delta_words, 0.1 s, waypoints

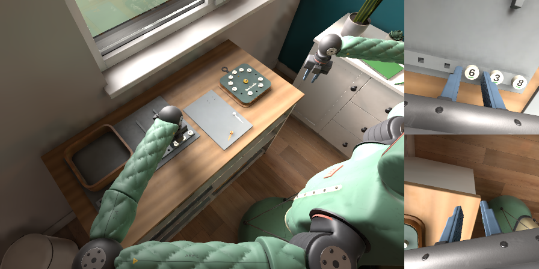R 552 878 805, 0 100 0, 92 0 -40, 30. L -105 928 464, 0 100 0, 74 0 67, 33. Base. Camera 968, 1 88 48, 100 -1 0

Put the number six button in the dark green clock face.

R away 1 tipaway 0 L down 4 tipaway 0 B500500500
